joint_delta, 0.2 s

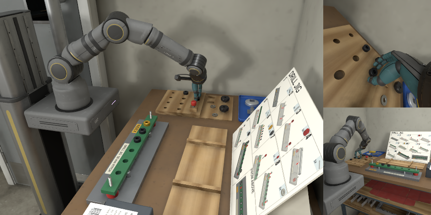R joints -5 50 13 76 35 51 -97, 531 222 31, 0 0 -100, 3 100 0, 33, tips 12 16 104, 20 62 105, 5 62 105. Torso joints 520. Base. Camera 666 -793 534, -25 84 -48, 96 26 -4

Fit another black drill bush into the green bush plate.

R500500500500500500500489t500506500i500495500m500495500 B500500500
